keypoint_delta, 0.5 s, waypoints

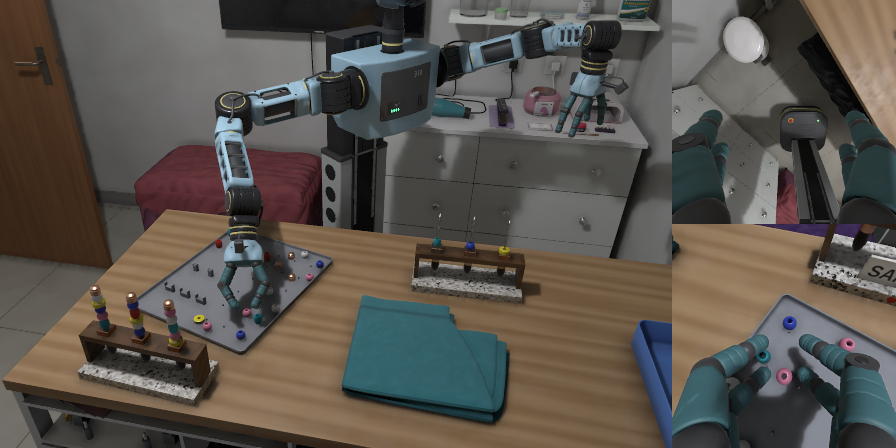R -198 756 923, 5 76 -65, -100 0 -7, 27, tips 19 -22 131, 19 22 131, -19 21 131, -19 -21 131. L 623 518 1342, 0 100 0, -78 0 -62, 112, tips 19 66 131, 19 -66 131, -19 -66 131, -19 66 131. Base. Camera 1657, 0 52 86, 100 0 0

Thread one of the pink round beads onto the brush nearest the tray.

R500520502505499501496499500t500500500i500500500m500500500r500500500 L500500500499499500499500500 B500500500
